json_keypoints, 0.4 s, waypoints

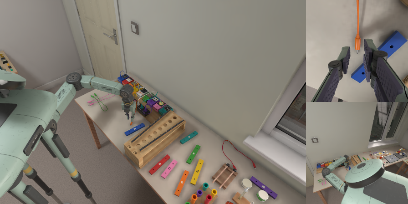R 502 -424 70, 0 0 -100, -21 -98 0, 22. Base. Camera -392 -653 1108, 71 5 -70, 7 -100 -1
{"arm": {"points": [502.3, -423.9, 190.2, 506.5, -403.3, 70.2, 497.6, -444.7, 70.2]}, "base": [0.0, 0.0, 0.000]}

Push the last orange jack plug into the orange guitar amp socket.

{"arm": {"points": [513.9, -427.2, 140.0, 518.4, -406.6, 20.0, 508.5, -447.7, 20.0]}, "base": [-0.1, -0.2, 0.000]}
